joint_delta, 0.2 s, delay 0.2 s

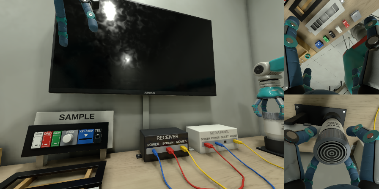R joints 83 98 -84 52 107 -92 -73, 382 -730 163, 0 0 -100, 70 71 0, 70, tips 0 -41 123, 41 0 123, 0 42 123, -42 0 123. L joints 136 50 -81 95 -45 98 -13, 346 78 361, 0 0 -100, 0 -100 0, 126, tips 0 73 123, 73 0 123, 0 -73 123, -73 0 123. Torso joints 328. Base. Camera 161 -28 218, 94 -32 9, -32 -95 0

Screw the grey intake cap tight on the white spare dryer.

R502496498495499497001498t500502500i498500500m500498500r502500500 B500500500
